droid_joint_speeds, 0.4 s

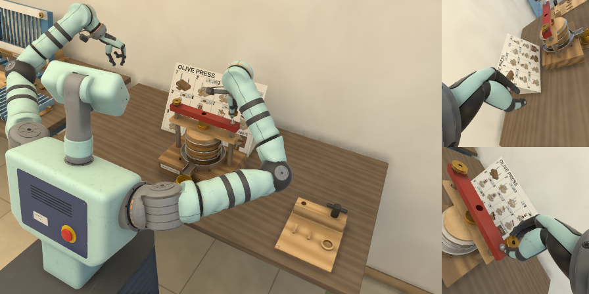R joints 85 63 -24 106 119 -124 76, 547 -201 1087, 0 0 -100, 94 35 0, 23, tips 13 23 104, 20 58 105, 5 59 105. L joints 100 79 -49 77 144 -104 12, 580 304 1118, -1 0 -100, -65 76 1, 6, tips 13 -26 104, 13 -53 105, 6 -36 62. Torso joints 154. Base. Camera -354 -600 1720, 71 34 -62, 47 -88 5

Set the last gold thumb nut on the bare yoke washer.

[-0.01, -0.01, 0.00, 0.01, -0.02, 0.01, 0.00, 0.89, 0.000, 0.000, 0.000, 0.000, 0.000, 0.000, 0.000, 0.000, 0.000, 0.00, 0.00, 0.00, -0.01, 0.00, 0.00, 0.00, 0.92, 0.000, 0.000, 0.000, 0.000, 0.000, 0.000, 0.000, 0.000, 0.000, 0.000, 0.000, 0.000, 0.000]
